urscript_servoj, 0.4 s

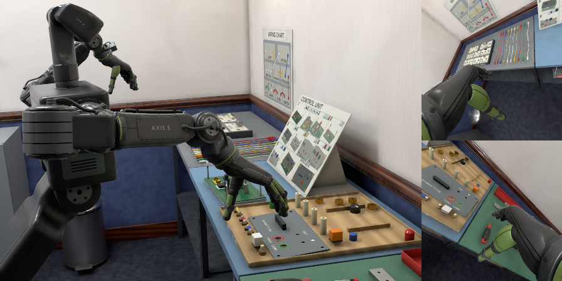R joints 65 120 -70 129 78 -48 32, 304 -488 166, 0 -3 -100, 97 -24 1, 96, tips 15 -12 123, 21 106 124, 4 106 125, -13 107 122, -28 104 102. L joints 109 104 -65 117 86 -99 29, 298 500 322, 0 0 -100, -94 -35 0, 96, tips 15 12 123, 21 -106 124, 4 -106 125, -13 -107 122, -28 -104 102. Torso joints 359. Base. Camera -176 -1339 579, 40 88 -25, 90 -42 -5
servoj([1.1381, 2.1012, -1.2202, 2.2463, 1.3650, -0.8463, 0.5633]) # right
rq_move(0) # right
set_thumb([0.015, -0.012, 0.123]) # right
set_index([0.021, 0.106, 0.124]) # right
set_middle([0.004, 0.106, 0.125]) # right
set_ring([-0.013, 0.107, 0.122]) # right
set_little([-0.028, 0.104, 0.102]) # right
servoj([1.8949, 1.8154, -1.1369, 2.0444, 1.4995, -1.7264, 0.5119]) # left
rq_move(0) # left
set_thumb([0.015, 0.012, 0.123]) # left
set_index([0.021, -0.106, 0.124]) # left
set_middle([0.004, -0.106, 0.125]) # left
set_ring([-0.013, -0.107, 0.122]) # left
set_little([-0.028, -0.104, 0.102]) # left
set_torso([0.359])
set_base([0.000, 0.000, 0.0000])

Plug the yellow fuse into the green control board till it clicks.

servoj([1.1337, 2.1073, -1.2206, 2.2469, 1.3804, -0.8564, 0.5714]) # right
set_base([0.000, 0.000, -0.0002])
